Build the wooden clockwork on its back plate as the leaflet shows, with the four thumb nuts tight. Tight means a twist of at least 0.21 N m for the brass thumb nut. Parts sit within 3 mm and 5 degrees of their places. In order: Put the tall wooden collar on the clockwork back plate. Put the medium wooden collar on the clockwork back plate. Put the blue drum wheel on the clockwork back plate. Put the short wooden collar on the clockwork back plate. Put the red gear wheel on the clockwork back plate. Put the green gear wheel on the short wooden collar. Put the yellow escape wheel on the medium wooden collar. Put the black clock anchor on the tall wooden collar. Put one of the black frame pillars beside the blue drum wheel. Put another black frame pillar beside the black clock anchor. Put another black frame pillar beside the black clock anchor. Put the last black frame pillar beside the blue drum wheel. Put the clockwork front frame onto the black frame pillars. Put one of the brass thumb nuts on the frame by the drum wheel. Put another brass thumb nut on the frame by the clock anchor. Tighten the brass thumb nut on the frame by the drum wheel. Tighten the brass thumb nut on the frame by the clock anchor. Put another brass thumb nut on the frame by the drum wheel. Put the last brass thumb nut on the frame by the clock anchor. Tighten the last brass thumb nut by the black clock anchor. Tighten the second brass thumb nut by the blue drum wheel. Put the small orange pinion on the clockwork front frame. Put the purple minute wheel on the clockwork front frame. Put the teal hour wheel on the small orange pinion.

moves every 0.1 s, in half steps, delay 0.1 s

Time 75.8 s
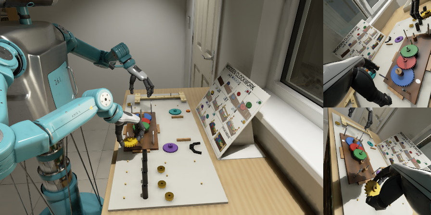C527 R468615414500600500582500557044t516515624i524575625m507574625e417571337 L470608500500600500407500536080t515501624i524406625m506406625e410583568

R511486566500536500500
R509490567500536500500
R511494566500538500500
R509498565499538498500
R509504560499538498500t500524496e541528589
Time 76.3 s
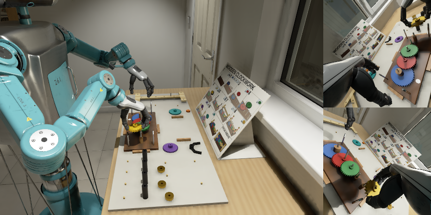C527 R471612430500600500596500529044t516515624i524575625m507574625e429581354 L470608500500600500407500536080t515501624i524406625m506406625e410583568

R507506554500536500500
R507506544500534500500
R505508531500528500500
R502508520500522500500
R500512514500514500500
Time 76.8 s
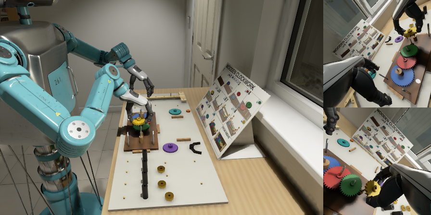C527 R473614443500600500600500497044t515515625i524574625m507574625e437588375 L470608500500600500407500536080t515501624i524406625m506406625e410583568

R501510509499508498500
R501506504
hold
R500500500
Rt502524495
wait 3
R503502500
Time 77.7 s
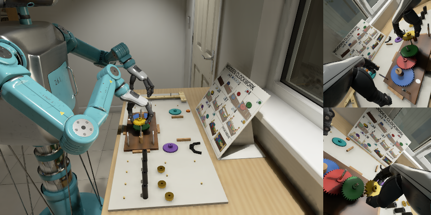C527 R474615445500600500599500489044t515515625i524574625m507574625e437589379 L470608500500600500407500536080t515501624i524406625m506406625e410583568

R504506499
R502508499
R500508500
R500508500
R500508500
